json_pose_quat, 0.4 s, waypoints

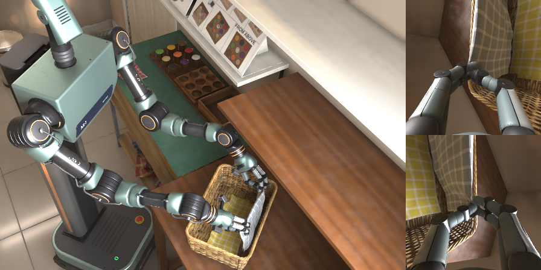R 733 -93 164, 71 29 -64, 67 1 74, 0, tips 0 -2 140, 12 8 145, -12 8 145. L 733 96 163, 71 -28 -64, -67 0 -74, 0, tips 0 1 141, 12 1 142, -12 -9 146. Base. Camera 848 -814 1484, -24 61 -76, 92 39 3
{"right": {"position": [0.733, -0.093, 0.164], "rotation": [0.188, 0.594, 0.685, 0.378], "gripper": 0.000, "thumb": [0.000, -0.002, 0.140], "index": [0.012, 0.008, 0.145], "middle": [-0.012, 0.008, 0.145]}, "left": {"position": [0.733, 0.096, 0.163], "rotation": [0.191, -0.599, 0.681, -0.376], "gripper": 0.000, "thumb": [0.000, 0.001, 0.141], "index": [0.012, 0.001, 0.142], "middle": [-0.012, -0.009, 0.146]}, "base": [0.000, 0.000, 0.000]}

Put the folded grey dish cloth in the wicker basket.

{"right": {"position": [0.692, -0.093, 0.089], "rotation": [0.077, 0.682, 0.704, 0.182], "thumb": [0.000, 0.016, 0.129], "index": [0.012, -0.012, 0.134], "middle": [-0.012, -0.012, 0.134]}, "left": {"position": [0.691, 0.096, 0.089], "rotation": [0.080, -0.685, 0.701, -0.184], "thumb": [0.000, -0.019, 0.128], "index": [0.012, 0.013, 0.135], "middle": [-0.012, 0.014, 0.133]}}
